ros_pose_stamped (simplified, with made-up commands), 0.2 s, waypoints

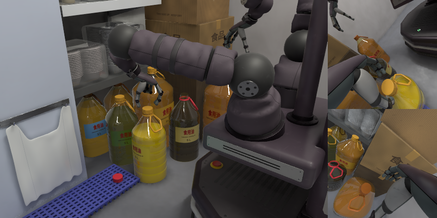R 449 -470 559, 0 0 -100, 99 -17 0, 114, tips 15 -24 137, 21 109 141, 4 109 141, -13 110 136, -28 111 118. L 607 16 389, 3 1 -100, 43 90 2, 65, tips 15 0 140, 24 -79 140, 6 -80 141, -9 -35 61, -23 -34 54. Camera -244 869 912, 60 -68 -42, -75 -66 -2
right_pose: {position: {x: 0.4494, y: -0.4698, z: 0.5593}, orientation: {x: -0.765, y: -0.644, z: 0.000, w: 0.000}}
right_gripper: {position: 0.1142}
right_thumb: {thumb_x: 0.0151, thumb_y: -0.0244, thumb_z: 0.1374}
right_index: {index_x: 0.0210, index_y: 0.1092, index_z: 0.1406}
right_middle: {middle_x: 0.0040, middle_y: 0.1095, middle_z: 0.1405}
right_ring: {ring_x: -0.0125, ring_y: 0.1100, ring_z: 0.1359}
right_little: {little_x: -0.0281, little_y: 0.1111, little_z: 0.1181}
left_pose: {position: {x: 0.6069, y: 0.0156, z: 0.3890}, orientation: {x: 0.221, y: 0.975, z: 0.007, w: 0.013}}
left_gripper: {position: 0.0648}
left_thumb: {thumb_x: 0.0148, thumb_y: 0.0003, thumb_z: 0.1397}
left_index: {index_x: 0.0240, index_y: -0.0787, index_z: 0.1402}
left_middle: {middle_x: 0.0058, middle_y: -0.0802, middle_z: 0.1411}
left_ring: {ring_x: -0.0090, ring_y: -0.0350, ring_z: 0.0607}
left_little: {little_x: -0.0226, little_y: -0.0344, little_z: 0.0542}

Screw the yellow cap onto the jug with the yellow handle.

right_pose: {position: {x: 0.4496, y: -0.4698, z: 0.5592}, orientation: {x: -0.765, y: -0.644, z: 0.000, w: 0.000}}
left_pose: {position: {x: 0.6063, y: 0.0146, z: 0.4033}, orientation: {x: 0.220, y: 0.975, z: 0.008, w: 0.011}}
left_gripper: {position: 0.0809}
left_thumb: {thumb_x: 0.0147, thumb_y: 0.0065, thumb_z: 0.1390}
left_index: {index_x: 0.0239, index_y: -0.0898, index_z: 0.1403}
left_middle: {middle_x: 0.0057, middle_y: -0.0900, middle_z: 0.1401}
left_ring: {ring_x: -0.0090, ring_y: -0.0320, ring_z: 0.0677}
left_little: {little_x: -0.0220, little_y: -0.0325, little_z: 0.0607}
